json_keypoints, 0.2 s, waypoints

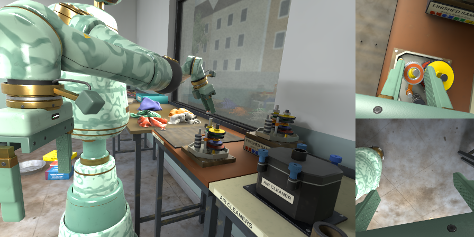R 141 -580 165, 0 0 -100, 0 -100 0, 110. L 514 5 197, 45 19 -87, 37 -93 -1, 30. Base. Camera 322 -858 338, 5 98 -21, 100 -4 6
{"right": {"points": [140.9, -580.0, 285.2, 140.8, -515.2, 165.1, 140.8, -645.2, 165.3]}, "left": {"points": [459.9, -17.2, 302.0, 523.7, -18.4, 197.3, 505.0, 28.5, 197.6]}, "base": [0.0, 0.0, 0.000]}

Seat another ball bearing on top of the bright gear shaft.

{"right": {"points": [140.6, -579.8, 285.4, 140.6, -514.8, 165.4, 140.6, -644.8, 165.4]}, "left": {"points": [465.2, -23.9, 290.2, 524.2, -11.6, 185.9, 516.8, 7.0, 185.9]}, "base": [0.1, 0.0, 0.000]}
